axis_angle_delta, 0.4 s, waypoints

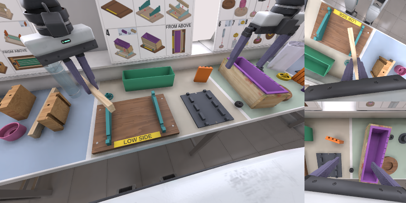R 448 -481 142, 0 0 -100, -13 -99 0, 128. L 449 124 135, 0 1 -100, -57 82 1, 15. Base. Head -13 50. Camera 145 -17 379, 63 -14 -77, -22 -97 0

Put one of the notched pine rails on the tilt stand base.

right position: 0.0 0.0 0.0; rotation: 0.91 -0.40 -0.01 0.1
left position: -0.6 -6.7 0.0; rotation: 0.00 -0.01 1.00 30.2; gripper: 0.0
base: 0.0 0.0 0.0
head: 0.1 -0.1
